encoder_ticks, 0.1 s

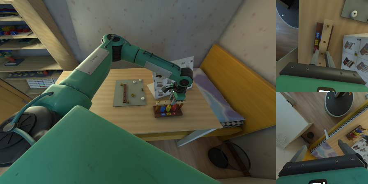R joints 7 113 20 120 -56 100 -144, 375 -419 463, 0 0 -100, 0 100 0, 110. L joints 93 16 -104 100 90 -76 26, 523 -15 149, 0 1 -100, 85 53 0, 23. Torso joints 673. Base. Head 27 51. Camera 122 32 659, 56 29 -78, 45 -89 0
2129,3330,2278,3415,1410,3190,410,110,3105,2229,860,3186,3074,1179,2340,23,673,0,0,2048,2354,2627

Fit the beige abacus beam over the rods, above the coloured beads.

2129,3331,2278,3415,1410,3190,410,110,3099,2227,857,3182,3069,1182,2339,0,673,0,0,2048,2352,2627
